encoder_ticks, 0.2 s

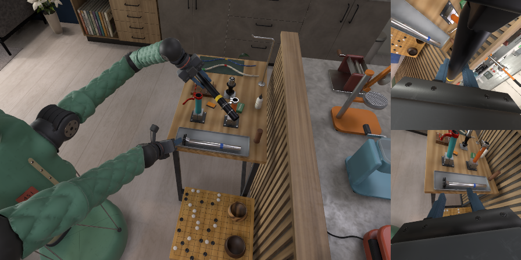R joints 131 -1 -119 114 18 -9 -102, 542 383 207, 12 81 -57, 86 20 47, 50. L joints -6 82 43 123 73 -94 -26, 588 630 353, 64 20 -74, 53 59 61, 31. Torso joints 503. Camera 855 -146 1051, -23 58 -78, 93 38 0
3544,2039,694,3343,2248,1950,884,50,1981,2984,2534,3449,2877,974,1757,31,503

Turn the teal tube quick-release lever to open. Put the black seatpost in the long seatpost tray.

3544,2039,694,3343,2248,1949,884,50,1978,2999,2503,3455,2878,982,1958,0,503
